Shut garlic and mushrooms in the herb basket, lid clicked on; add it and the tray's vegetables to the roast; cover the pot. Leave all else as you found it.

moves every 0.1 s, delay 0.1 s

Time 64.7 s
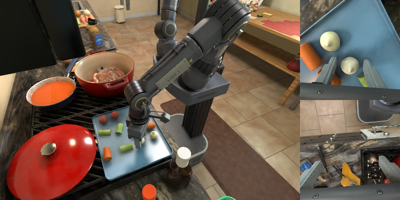C543 R465571531500600500539500408110e540524555 L493641344500600500471500404051e552536370

hold
L500500501
L500500501500500500479
hold
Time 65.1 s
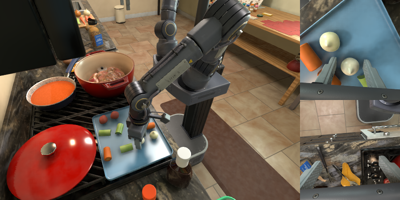C543 R465571531500600500539500408110e540524555 L493641344500600500471500404051e552536370

hold
hold
hold
hold
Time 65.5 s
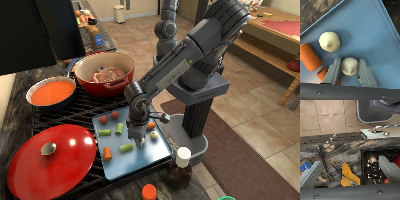C543 R465571531500600500539500408110e540524555 L493641344500600500471500404033e552536370

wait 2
L500484504500500500506
L500469507
L497457515500498501500
L496457524500495500500
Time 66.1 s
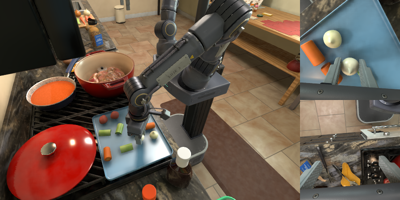C543 R465571531500600500539500408110e540524555 L492633346500600500471500404033e555532374

L493459535500492500500
L491465543500491500500
L490474549500491500500
L489480554500490500500
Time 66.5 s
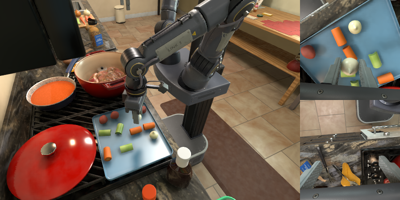C543 R465571531500600500539500408110e540524555 L489617360499600500482500402033e559526383

L489485556500490499500
L488488556501490500500
L488489556501489500500e490500503
L489489556501489500500
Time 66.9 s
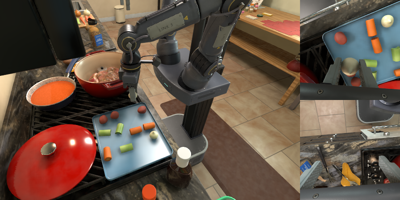C543 R465571531500600500539500408110e540524555 L484611383500600500497500400033e558524387

L488490555500489500500
L488490555500489500500
L488490556500489500500
L488490556501489500500
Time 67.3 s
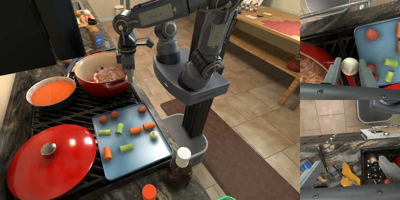C543 R465571531500600500539500408110e540524555 L479607405500600499513499401033e551523390

L488493556501489500500
L488498556500489500500
L489508555500490500500
L490519551500491501500
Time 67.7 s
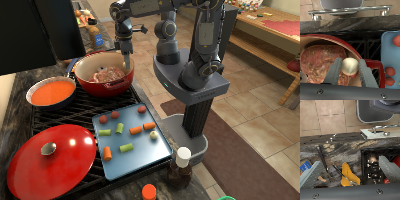C543 R465571531500600500539500408110e540524555 L474605428501600499528499404033e540524396

L492531540500492501500
L494539529501493500500e468512508
L497541518501495500500e472513503
L499537510
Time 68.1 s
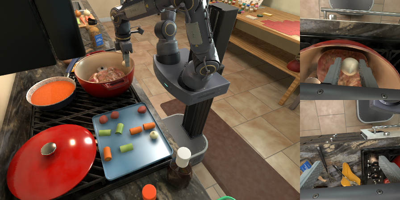C543 R465571531500600500539500408110e540524555 L471619443501600500538500408033e527528401

L500529505
L500524503
L500514502
L501505501
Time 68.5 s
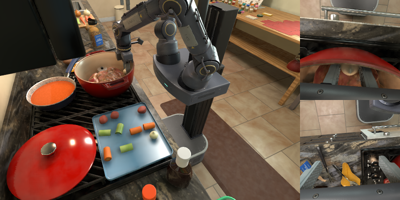C543 R465571531500600500539500408110e540524555 L471630444500600500539500408033e522531402

hold
hold
L500500502500500500510
hold
hold
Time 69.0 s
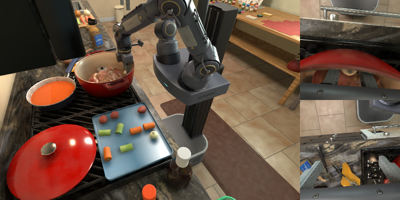C543 R465571531500600500539500408110e540524555 L471631444500600500539500408033e522531402

L500500501
hold
hold
L501497501
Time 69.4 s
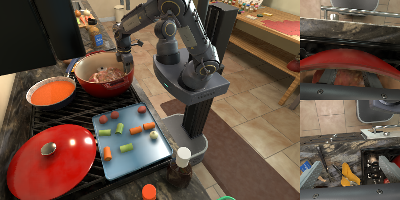C543 R465571531500600500539500408110e540524555 L471631444500600500539500408043e522531402

L501485501
L501470499
L502457494
L504452486
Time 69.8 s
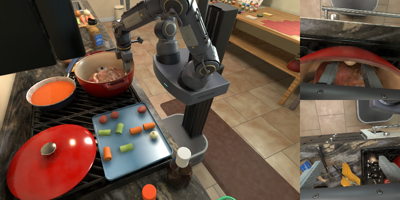C543 R465571531500600500539500408110e540524555 L471622443500600500539500408043e528528401

L506457475
L508464464
L510478453
L511489447499500500500
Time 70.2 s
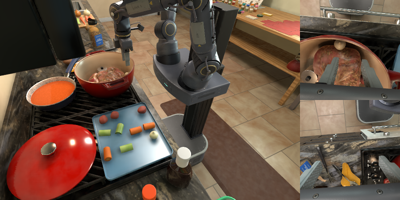C543 R465571531500600500539500408110e540524555 L473606431500600501539501408043e542524396

L511500446
L512506446499501500500
L511509447
L511509446
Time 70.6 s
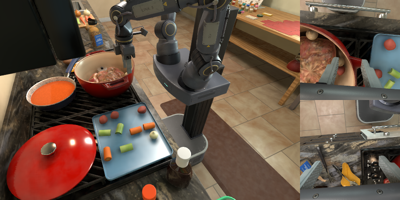C543 R465571531500600500539500408110e540524555 L477606408500600500538500408043e552523391

L511509447
L512510446
L512511445
L511512446e501508485
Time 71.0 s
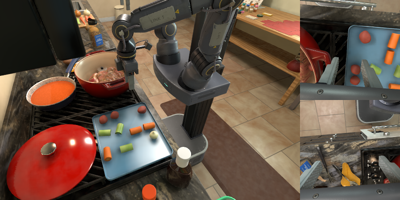C543 R465571531500600500539500408110e540524555 L482610385500600500538500408043e556524388

L510516449500501500500
L510521451
L509525460
L507529468
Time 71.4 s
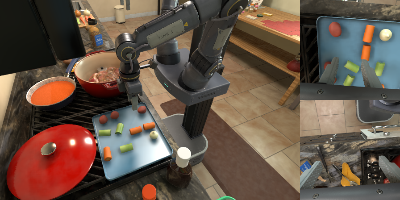C543 R465571531500600500539500408110e540524555 L486618363500600501537501407043e555527382

L504530481
L503528490
L502518497
hold
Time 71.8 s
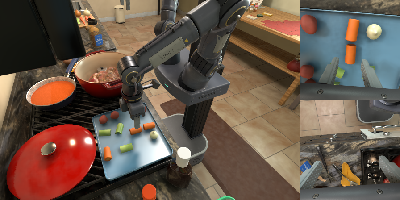C543 R465571531500600500539500408110e540524555 L487630356500600501537501407043e552531377

hold
hold
L500508503
L500517503
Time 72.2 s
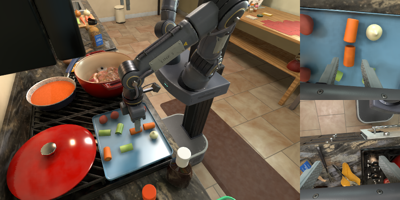C543 R465571531500600500539500408110e540524555 L487631356500600500537500407043e551531377

L500521503
L500519502
L500517502
L500512501
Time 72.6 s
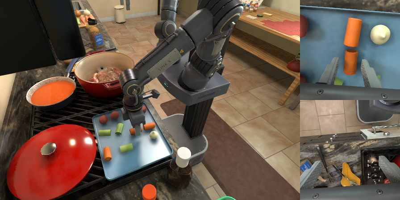C543 R465571531500600500539500408110e540524555 L487640356500600500537500407043e548534375

L501507501
hold
hold
hold
L501499502499500500479
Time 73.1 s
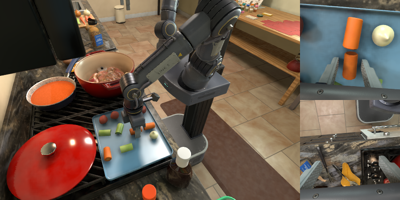C543 R465571531500600500539500408110e540524555 L487641356500600500537500407043e547534374

hold
hold
hold
hold
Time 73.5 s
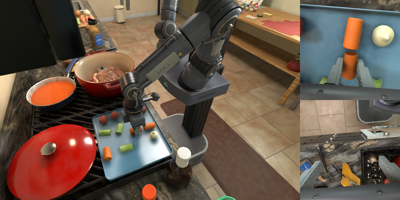C543 R465571531500600500539500408110e540524555 L487641356500600500537500407025e547534375

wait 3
L499486506500501500506
L497471512500502500500
L493462523500506500500
L490462533500509500500
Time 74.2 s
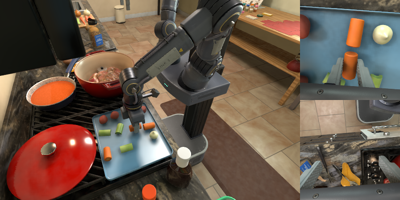C543 R465571531500600500539500408110e540524555 L486634359500600500536500407025e550531378

L487463541500512500500
L486466545500514500500
L486469547500515500500
L485471548500515500500
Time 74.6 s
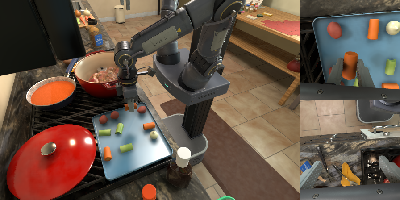C543 R465571531500600500539500408110e540524555 L481619375500600499518500402025e552526384

L485472549500516500500
L485473549501516500500
L484474551501517500500e484502502
L484479551500516500500
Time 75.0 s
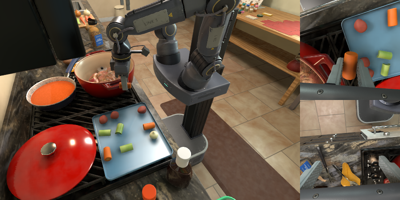C543 R465571531500600500539500408110e540524555 L474607395500600500495500400025e549525388

L484493551500515500500
L484508551500515500500
L487526540500514500500
L492538526500512500500
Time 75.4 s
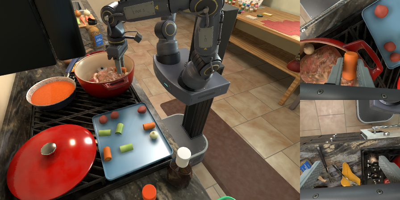C543 R465571531500600500539500408110e540524555 L468607415500600500473500404025e537528390

L497542513500508500500
L500538506500505501500
L501531503
L501524501
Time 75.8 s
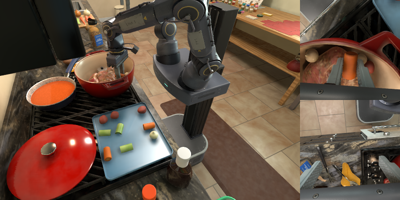C543 R465571531500600500539500408110e540524555 L466623420500600500463499407025e530531389

L500513501500500500500
hold
hold
L500500503
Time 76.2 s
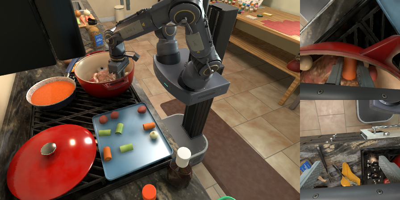C543 R465571531500600500539500408110e540524555 L466628420500600499463499407025e528532389

hold
L500500503501500500518
hold
hold
